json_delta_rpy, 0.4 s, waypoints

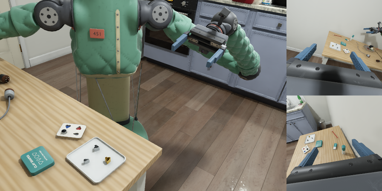R 674 -464 232, 72 55 -43, 62 -78 4, 110. L 581 245 231, 65 -72 -25, -72 -69 12, 110. Camera 1203 -4 499, -83 15 -54, 14 99 5

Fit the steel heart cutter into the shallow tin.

{"right": {"position": {"x": -1.0, "y": -0.4, "z": 0.6}}, "left": {"position": {"x": 12.3, "y": -17.9, "z": -5.3}, "rotation": {"roll": 2.7, "pitch": 0.3, "yaw": -3.6}, "grip": 0.85}}
